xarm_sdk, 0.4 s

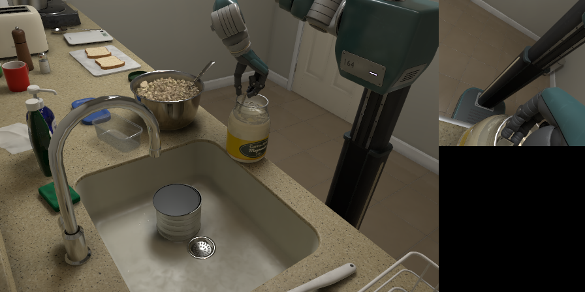R 310 -197 368, 12 -4 -99, -95 27 -13, 13, tips 17 27 125, 21 56 126, 4 55 125, -10 40 66, -21 39 59. Camera 942 525 824, -50 -66 -56, -82 57 7
arm.set_servo_cartesian([309.7, -196.8, 368.0, -172.4, -0.4, -105.9])
arm.set_gripper_position(119)
arm.move_thumb(17.2, 27.2, 124.7)
arm.move_index(20.7, 56.2, 125.7)
arm.move_middle(3.9, 55.1, 125.4)
arm.move_ring(-9.8, 40.1, 66.1)
arm.move_little(-21.5, 38.6, 59.5)

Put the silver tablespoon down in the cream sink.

arm.set_servo_cartesian([309.6, -196.8, 368.0, -172.4, -0.4, -105.9])
arm.set_gripper_position(92)
arm.move_thumb(15.2, 30.2, 124.7)
arm.move_index(20.7, 56.7, 126.3)
arm.move_middle(3.9, 55.0, 125.4)
arm.move_ring(-9.9, 40.2, 66.9)
arm.move_little(-21.3, 38.6, 59.5)
